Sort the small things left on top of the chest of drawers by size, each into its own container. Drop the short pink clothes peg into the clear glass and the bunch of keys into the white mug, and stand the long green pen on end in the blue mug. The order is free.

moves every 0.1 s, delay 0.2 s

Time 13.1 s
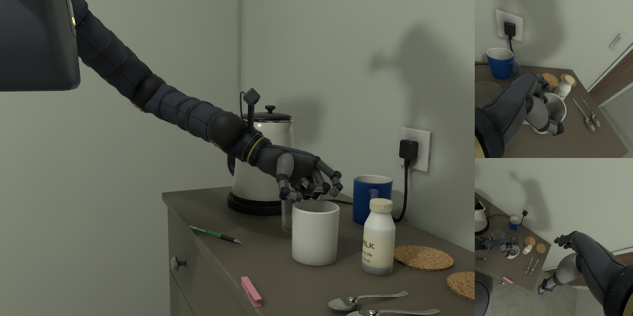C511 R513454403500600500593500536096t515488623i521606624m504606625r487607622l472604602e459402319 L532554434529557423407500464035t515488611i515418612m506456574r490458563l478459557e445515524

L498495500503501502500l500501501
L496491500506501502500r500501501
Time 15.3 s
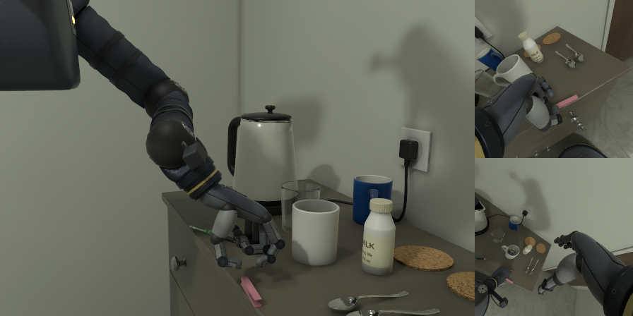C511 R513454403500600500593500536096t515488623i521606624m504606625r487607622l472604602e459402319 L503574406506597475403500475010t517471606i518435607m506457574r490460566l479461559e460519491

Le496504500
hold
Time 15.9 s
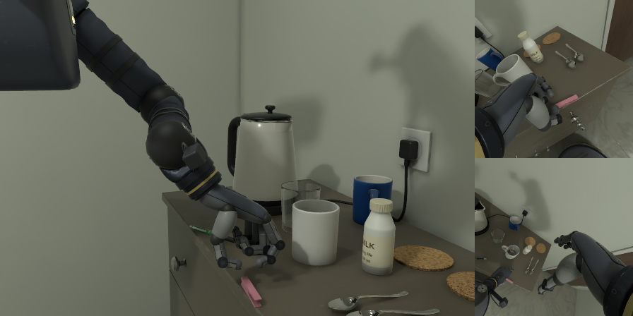C511 R513454403500600500593500536096t515488623i521606624m504606625r487607622l472604602e459402319 L503574406506597475403500475010t517471606i518435607m506457574r490460566l479461559e458521491

L499516500e482517495
L499515500e483515496
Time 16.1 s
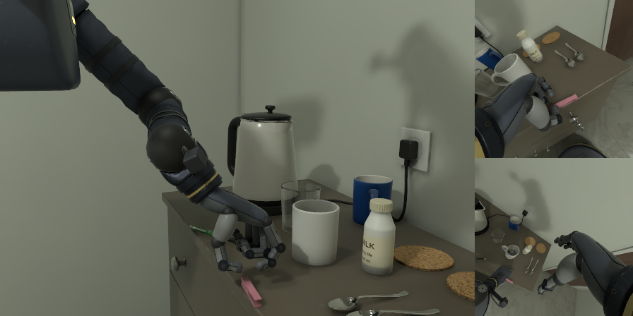C511 R513454403500600500593500536096t515488623i521606624m504606625r487607622l472604602e459402319 L503577406506597475403500475010t517471606i518435607m506457574r490460566l479461559e455524490

L500513500e489510497
L500510500
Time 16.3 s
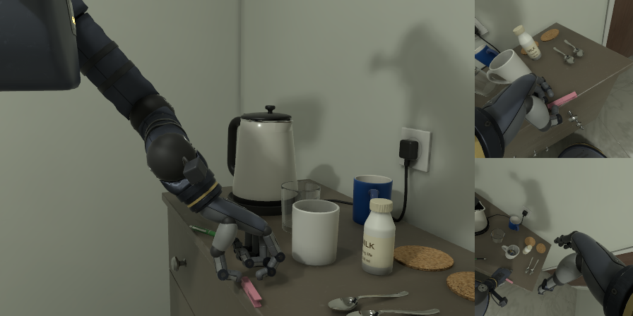C511 R513454403500600500593500536096t515488623i521606624m504606625r487607622l472604602e459402319 L503581406506597475403500475010t517471606i518435607m506457574r490460566l479461559e451527489

L500505500
hold
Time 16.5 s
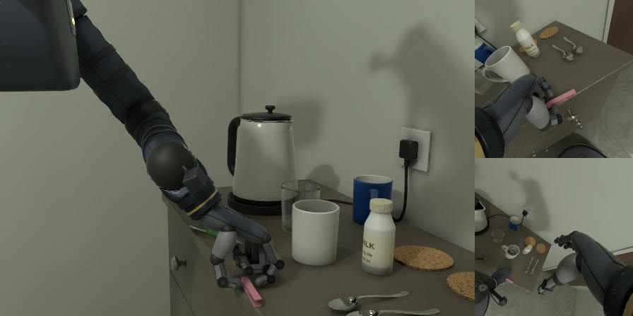C511 R513454403500600500593500536096t515488623i521606624m504606625r487607622l472604602e459403319 L503583406506597475403500475010t517471606i518435607m506457574r490460566l479461559e450528488

Lt500496500i500504500
Lt500495500
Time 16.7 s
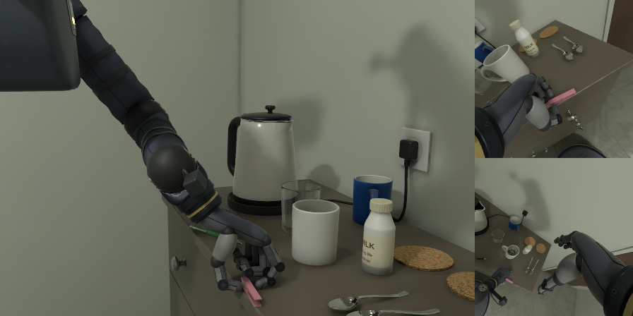C511 R513454403500600500593500536096t515488623i521606624m504606625r487607622l472604602e459402319 L503583406506597475403500475010t517471606i518436607m506457574r490460566l479461559e450528488

Lt501500500i500504500
Lt500501500i500504501
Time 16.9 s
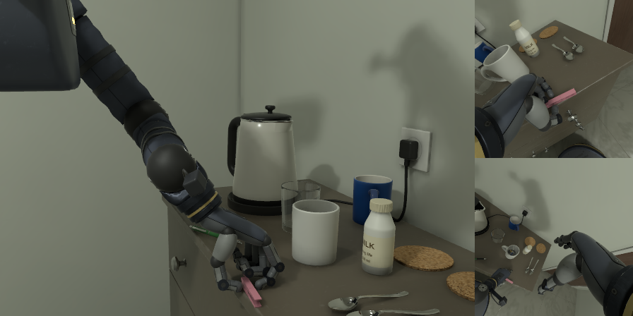C511 R513454403500600500593500536096t515488623i521606624m504606625r487607622l472604602e459402319 L503583406506597475403500475007t517470607i518438607m506457574r490460566l479461559e450528488

Li500504501
Lt500501500i501505501
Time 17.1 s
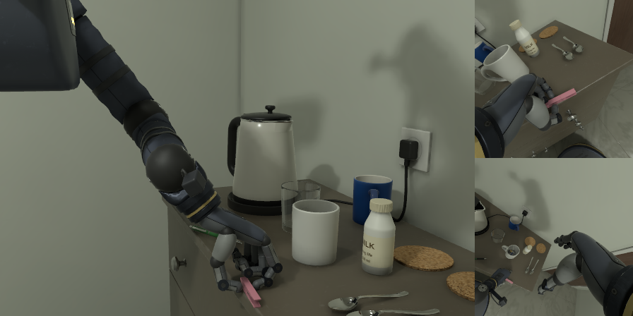C511 R513454403500600500593500536096t515488623i521606624m504606625r487607622l472604602e459402319 L503583406507597475403500475007t518470607i518440608m506457574r490460566l479461559e450528488

Li501505500
Li501505500
